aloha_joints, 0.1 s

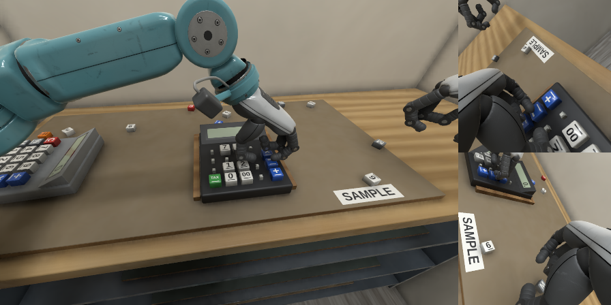R joints 138 78 -86 103 115 -83 -17, 515 -350 963, 0 0 -100, 67 74 0, 21, tips 16 22 106, 17 72 108, 6 44 74. L joints 125 15 -81 92 105 -69 -3, 512 -62 910, -1 8 -100, -13 99 8, 15, tips 17 -26 107, 17 -68 108, 7 -44 73. Torso joints 85. Base. Head 0 40. Camera 264 0 1141, 77 0 -64, 0 -100 0
[2.176, 0.257, -1.419, 1.604, 1.841, -1.207, -0.057, 0.16, 0.017, -0.026, 0.107, 0.017, -0.068, 0.108, 0.007, -0.044, 0.073, 2.416, 1.360, -1.502, 1.799, 2.006, -1.448, -0.296, 0.22, 0.016, 0.022, 0.106, 0.017, 0.072, 0.108, 0.006, 0.044, 0.074, 0.085, 0.000, 0.000, 0.000, 0.000, 0.700]

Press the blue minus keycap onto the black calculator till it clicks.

[2.203, 0.264, -1.367, 1.587, 1.868, -1.231, -0.063, 0.23, 0.016, -0.022, 0.107, 0.016, -0.075, 0.109, 0.007, -0.043, 0.074, 2.418, 1.360, -1.501, 1.799, 2.006, -1.449, -0.295, 0.22, 0.016, 0.022, 0.106, 0.017, 0.072, 0.108, 0.006, 0.044, 0.074, 0.085, 0.000, 0.000, 0.000, -0.001, 0.701]
